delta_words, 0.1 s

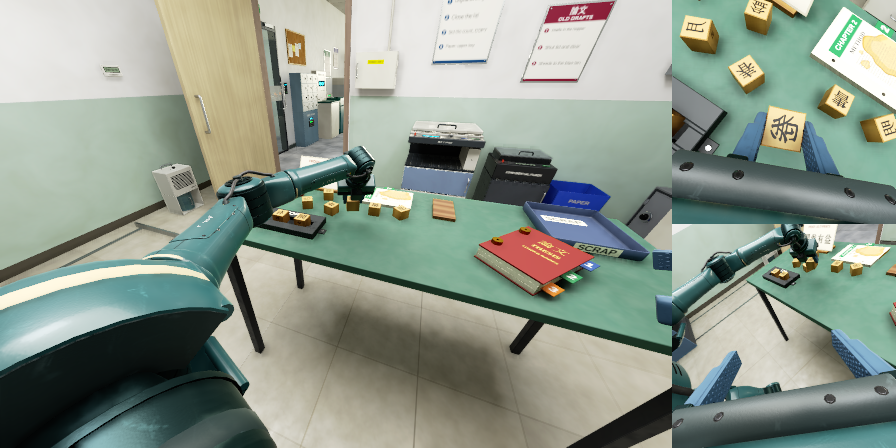R 302 149 140, -58 46 67, 79 12 60, 110. L 58 340 696, -2 81 59, 100 0 4, 42. Base. Camera 442, 0 53 85, 100 0 0

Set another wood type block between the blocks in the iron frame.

R right 0 tipaway 0 L left 18 up 7 near 24 cw 13 close 10
